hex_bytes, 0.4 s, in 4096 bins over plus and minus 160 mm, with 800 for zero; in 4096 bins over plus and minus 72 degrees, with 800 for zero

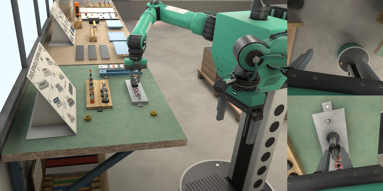R -23 616 1377, 0 100 1, 98 0 19, 27. L 259 417 648, 0 100 0, -42 0 91, 110. Base. Camera 675, 2 46 89, 100 -4 0

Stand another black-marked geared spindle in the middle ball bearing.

7E573D573800800800C167FC7FF7FE800800800000800800800
